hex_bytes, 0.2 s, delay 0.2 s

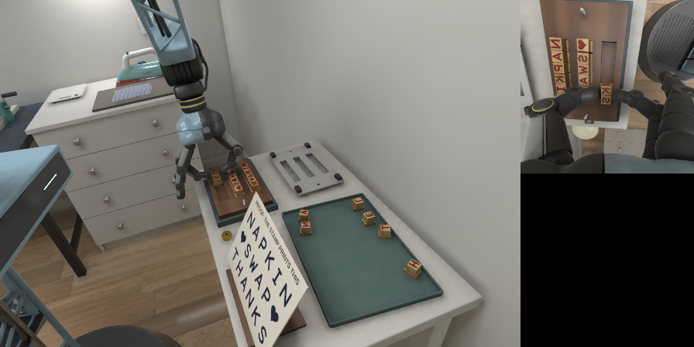R -170 454 669, 10 98 -16, -95 4 -32, 22, tips 0 -26 159, 30 94 176, 0 19 160, -30 95 176. Base. Camera 502, -7 57 82, 99 12 0

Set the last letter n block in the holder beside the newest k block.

86378879D7A67F89B1DFD80080D7FC80086A7B480080080080087D7AC800800800
